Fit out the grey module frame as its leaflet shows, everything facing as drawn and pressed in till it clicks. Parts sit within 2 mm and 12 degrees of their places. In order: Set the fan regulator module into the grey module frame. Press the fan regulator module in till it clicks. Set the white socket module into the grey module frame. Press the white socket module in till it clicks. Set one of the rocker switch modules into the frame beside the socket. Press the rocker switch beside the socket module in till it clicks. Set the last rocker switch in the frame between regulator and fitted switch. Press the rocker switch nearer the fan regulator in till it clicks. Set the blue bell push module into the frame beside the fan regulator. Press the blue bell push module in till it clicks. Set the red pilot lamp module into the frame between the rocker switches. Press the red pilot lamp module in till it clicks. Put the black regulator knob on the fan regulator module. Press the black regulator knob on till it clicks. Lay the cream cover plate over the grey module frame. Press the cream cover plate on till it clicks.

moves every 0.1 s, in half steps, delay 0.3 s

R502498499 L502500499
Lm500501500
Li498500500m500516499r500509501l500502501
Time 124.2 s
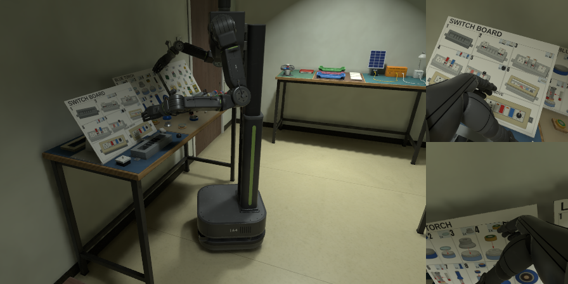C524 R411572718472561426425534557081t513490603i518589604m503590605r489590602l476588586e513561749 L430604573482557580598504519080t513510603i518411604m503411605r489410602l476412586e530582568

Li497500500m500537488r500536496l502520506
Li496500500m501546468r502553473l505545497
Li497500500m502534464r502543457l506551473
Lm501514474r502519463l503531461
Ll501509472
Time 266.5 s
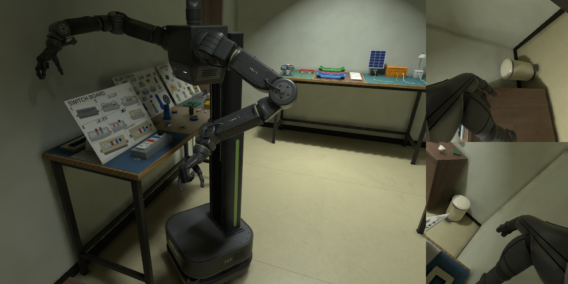C524 R328556555500600500462500408081t512490603i520589604m505590605r491534555l482533550e381506635 L481638461516586451595500532043t512499604i513423605m506463562r492466555l482467550e561562485

R502538500e500548498 L502540500e500544494
R502526500e500534498 L502526500e500530494
hold
R502504502 L502504502
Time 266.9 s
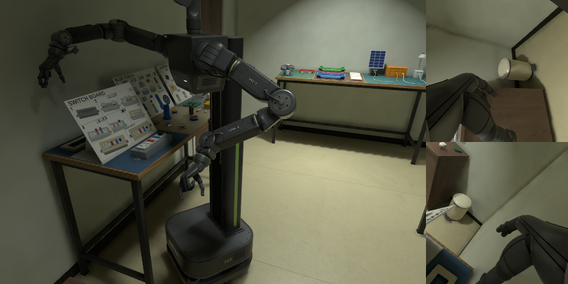C524 R328564555500600500462500408081t512490603i520589604m505590605r491534555l482533550e381515635 L481647461516586452595500532043t512499604i513423605m506463562r492466555l482467550e561571484

hold
hold
hold
R502510502t500502501i500498501m500498500
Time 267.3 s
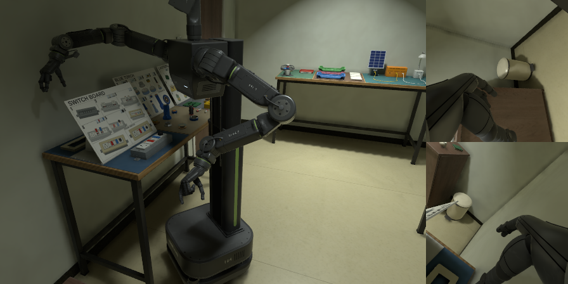C524 R328567555500600500462500408081t512490603i520589604m505590605r491534555l482533550e381517635 L482649461516586452595500532043t512499604i513423605m506463562r492466555l482467550e561572484

R502524500t500507501i500492501m500492500
R502550500t500512501i500488501m500488500
R502574500t500511501i500488500m500488500
R500600500i500490499m500488500
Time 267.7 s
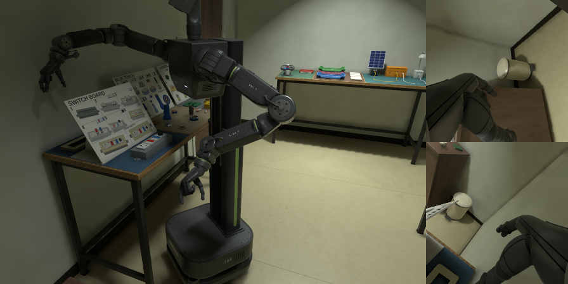C524 R328568555500600500462500408081t512492604i520585605m505587605r491534555l482533550e381518635 L482649461516586451595500532043t512499604i513423605m506463562r492466555l482467550e561572484

R500616500t500504499i500496500m500495500e488544490
R500626500t500503498i500496500m500495500e486548484
R500628500t500499499i500498500m500499500e486552480
R502630498t500502500i500494500m500495500l500500499e488558480
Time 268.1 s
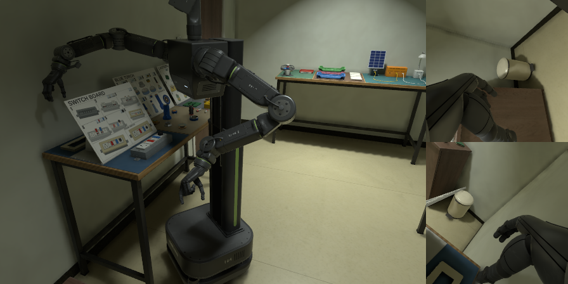C524 R327583555500600501462501408056t512504605i520572605m505572605r491534555l482533550e379524634 L482649461516586451595500532043t512499604i513423605m506463562r492466555l482467550e561572484

R502630498t500502500i500499500m500498500l500499500e488566476
R502626500t500504500i500499500e488568476
R500622500t501512499i500496499m500495499r500500499l501500499e492568470
R500608500t500501500i500501500m500501500r500500501l501500500
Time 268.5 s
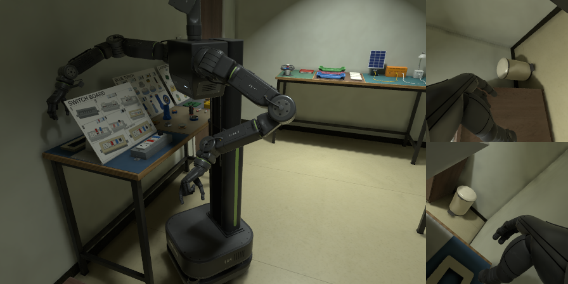C524 R327604554500600500462501408050t512506605i520568605m505569605r491534555l482533550e377533630 L482649461516586451595500532043t512499604i513423605m506463562r492466555l482467550e561572484

R502592500t500499500r500500501
R502566502
R502544502t500499500
R502522502
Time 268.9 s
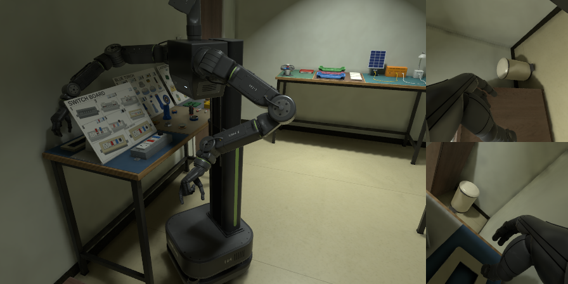C524 R327622554501600500462501407043t513511604i520567605m505567605r492534555l482533550e376542627 L482649461516586452595500532043t512499604i513423605m506463562r492466555l482467550e561573484

hold
hold
hold
R502508502t500503500i500497500m500497500
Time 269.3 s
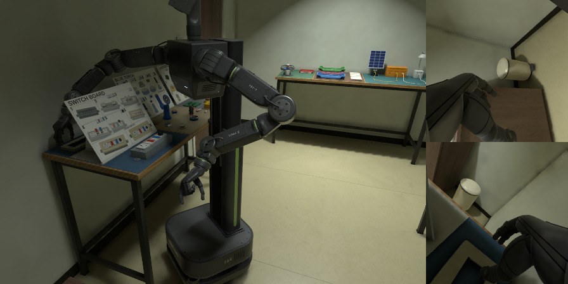C524 R327629554500600500462500408047t513509604i520569605m505569605r492534556l482533550e376548625 L482649461516586451595500532043t512499604i513423605m506463562r492466555l482467550e562573484

R502518502t500505500i500495500m500495500
R504534502498498500500t500505500m500495500
R504542502t500505500i500496500m500495500
R506544502t500504500m500498500r500500499
R504538502t500501500m500498500r500500499
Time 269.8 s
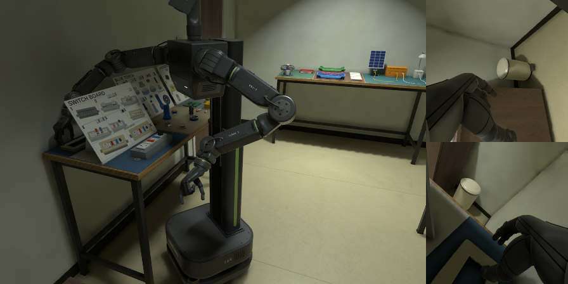C524 R327631554500600500462500408042t513512604i520566605m505567605r492534556l482533550e376549625 L482649461516586451595500532043t512499604i513423605m506463562r492466555l482467550e561573484

R502526500t500504499i500497499m500497499
R502516500t499500500i500499500m500499500r500500501
R502508502t500499500
hold
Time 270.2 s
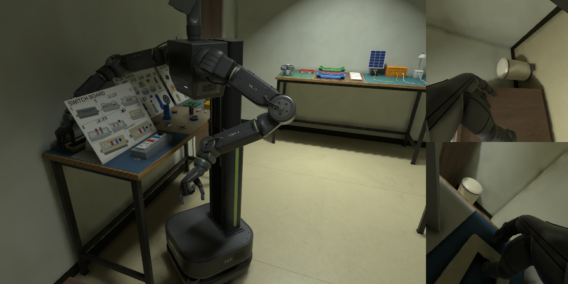C524 R328638554500600500463500407034t513516604i520562605m505562605r492534555l482533550e377556623 L482649461516586451595500532043t512499604i513423605m506463562r492466555l482467550e561573484

Ri500501500m500501500
hold
hold
R502498502t500503500i500496500m500496500
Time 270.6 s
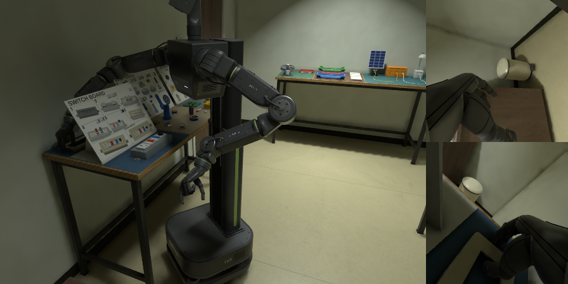C524 R328639554500600500463500407032t513518604i520562605m505562605r492534556l482533550e377557623 L482649461516586451595500532043t512499604i513423605m506463562r492466555l482467550e561573484

R502494502
R502492502t500504500m500496500
Ri500496500m500496500
Rt500503500i500496500m500496500
Rt500503500i500496500m500496500
Rt500503500i500496500m500496500
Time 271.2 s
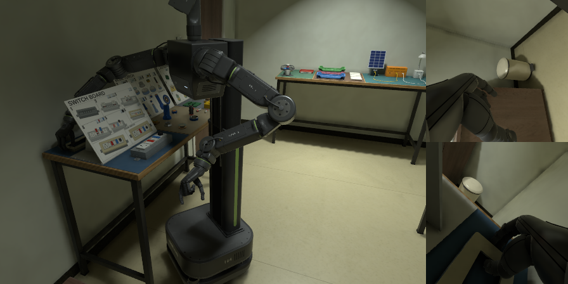C524 R328638554500600500463500407024t513521604i520557605m505557605r492534556l482533550e377556623 L481649461516586451595500532043t512499604i513423605m506463562r492466555l482467550e561573484

Rt500499500i500496500m500495500
Rt500502500i500499500m500499500r500500499
Rt501510498i500497499m500497498r500500498l500500499
Rt502517495i499495498m500495497r500500497l500500498
Rt502518494i499493497m500493496
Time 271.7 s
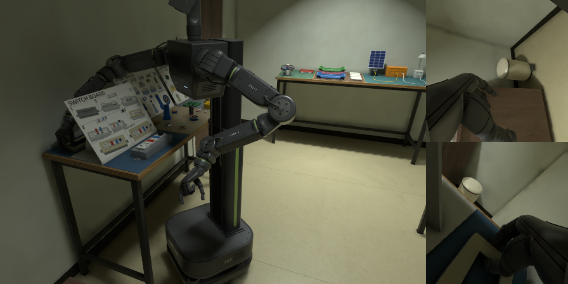C524 R328638554500600500463500407019t513521604i520553605m505552606r492534556l482533550e377556623 L482649461516586451595500532043t512499604i513423605m506463562r492466555l482467550e561573484

Rt501518494i499492497m500492497r500500497l501500498
Rt501517495l501501498
R502494500r500500498
R502488500r500500498l500500498e498484498
R502470500
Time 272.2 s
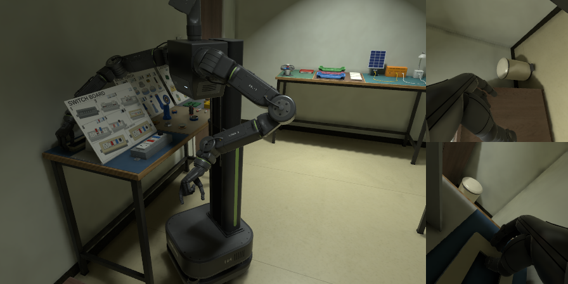C524 R328638554500600499463500407016t513524604i520552605m506552605r492533552l483533547e377556623 L482649461516586451595500532043t512499604i513423605m506463562r492466555l482467550e561573484

R502446502r500500498l500500498
R500416502
R500388502
R502368502r500501499l500501499e500414528 Le500500500
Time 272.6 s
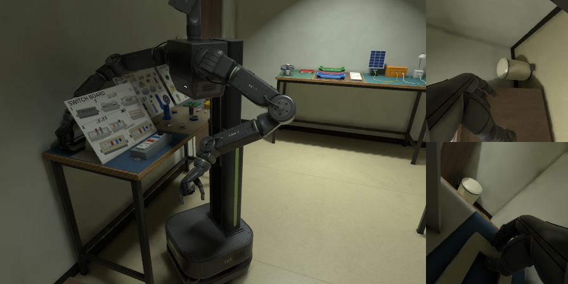C524 R328635554500600499463499407016t513524604i520552605m506553605r492533550l482533545e376552624 L482649461516586451595500532043t512499604i513423605m506463562r492466555l482467550e561572484

R502358502
R502352500
R502352502
R502356500r500501499l500501499e514432522
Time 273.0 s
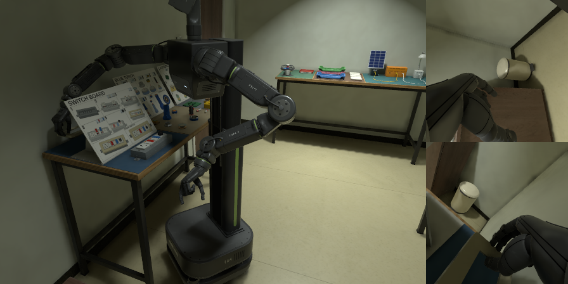C524 R328615554500600499463499407016t513525604i520552605m506553605r492534548l482534544e376539629 L482649461516586451595500532043t512499604i513423605m506463562r492466555l482467550e561572484

R502368502e512440514
R502392500e510450506
R502420500
R502450500t502517494r499501499
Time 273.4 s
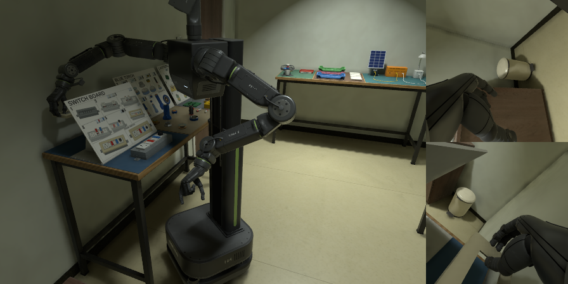C524 R328591554500600499463499407016t513525604i520552605m506553605r492535547l482535543e378527633 L482649461516586451595500532043t512499604i513423605m506463562r492466555l482467550e561572484

R502474502
hold
hold
hold
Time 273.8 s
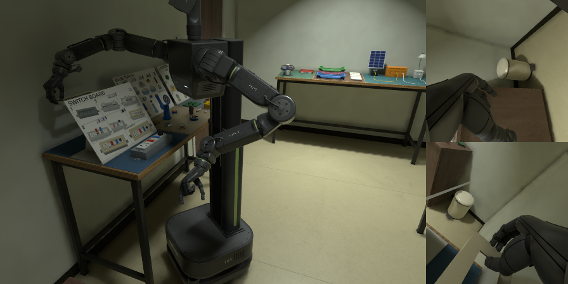C524 R328581554500600499463499407015t513525604i520552605m506553605r491536547l482535543e379523634 L482649461516586451595500532043t512499604i513423605m506463562r492466555l482467550e561572484

R502486500
R502470500
R504444500
R510424500
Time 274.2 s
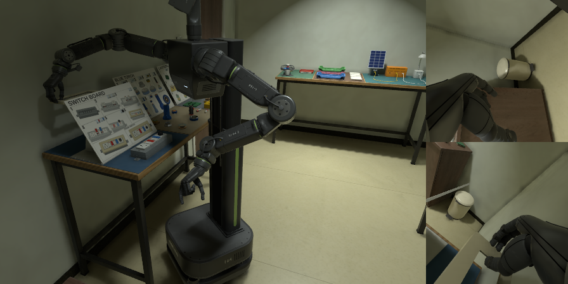C524 R328581554500600499463500407015t513525604i520552605m506553605r491536547l482535543e379523634 L482649461516586451595500532043t512499604i513423605m506463562r492466555l482467550e561572484

R526406494
R546400489e518450508
R572410481
R596428475
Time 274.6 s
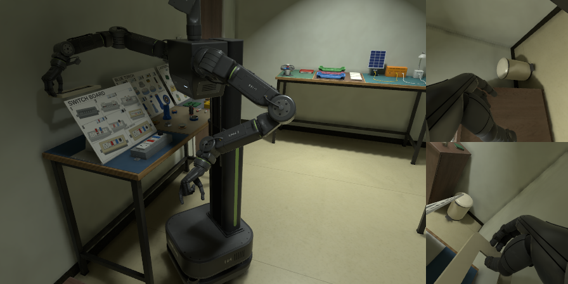C524 R329570554500600499463499407015t513525604i520552605m506553605r491536547l482535543e381519635 L481649461516586451595500532043t512499604i513423605m506463562r492466555l482467550e561572484

R614452470502500500500
R627472466e524456510
R633492462e522456500
R637506460e518460492
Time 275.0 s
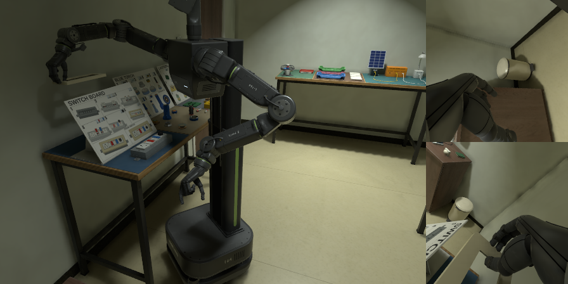C524 R343557550499600500462499407015t513525604i520552605m506553605r491536547l482535543e385511638 L482649461516586451595500532043t512499604i513423605m506463562r492466555l482467550e561572484

R635520460e506476486
R633530460500500500500e500482476
R623544464e497484466
R613562468500500500500
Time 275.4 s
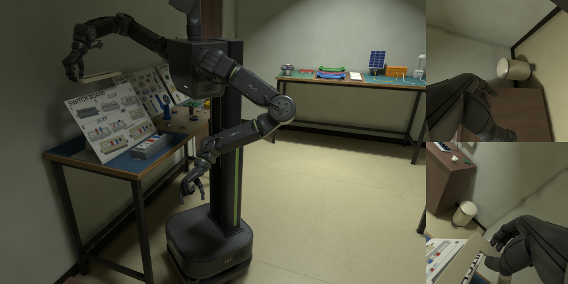C524 R364557543499600500462500407015t513525604i520553605m506553605r491536547l482535543e388504638 L482649461516586451595500532043t512499604i513423605m506463562r492466555l482467550e561573484

R600582476
R590600479
R582612483502500498500
R578616483
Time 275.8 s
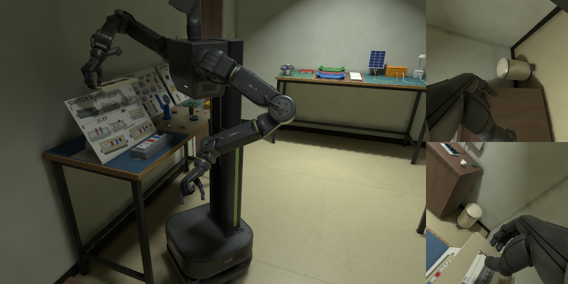C524 R383566537498600500462500408015t513525604i520553605m506552605r491536547l482535543e387501631 L482649461516586452595500532043t512499604i513423605m506463562r492466555l482467550e561573484

R578618483500500500500e461562417
R578618483e463578413
R578618483e469590408
R576618485500500500500
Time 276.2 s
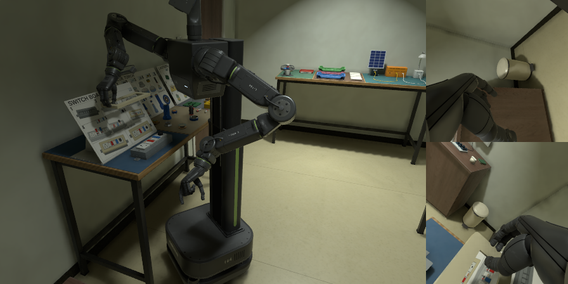C524 R396585534498600502462501408015t513525604i520553605m506552605r491536547l482535543e381508619 L482649461516586452595500532043t512499604i513423605m506463562r492466555l482467550e561573484

R572614485
R566608487
R554590489e503590432
R540572495
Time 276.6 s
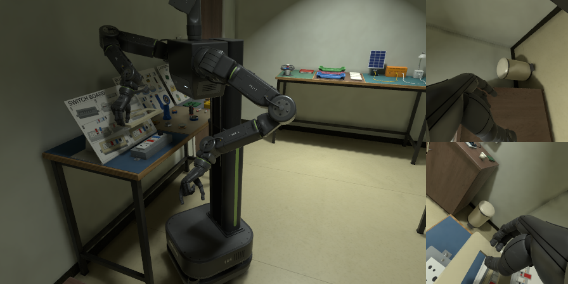C524 R407603532498600502462501408015t513525604i520553605m506552605r491536547l482535543e377520607 L482649461516586452595500532043t512499604i513423605m506463562r492466555l482467550e561573484

R524548496500500502500
R514528500
R506514502
hold
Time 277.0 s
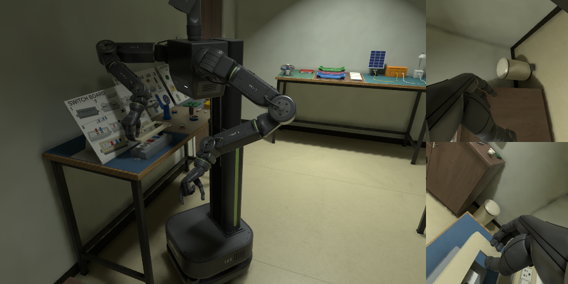C524 R416619529498600502462501408015t513525604i520552605m506552605r491536547l482535543e377537595 L482649461516586452595500532043t512499604i513423605m506463562r492466555l482467550e561572484

hold
hold
R500502504
R502506506498500502500
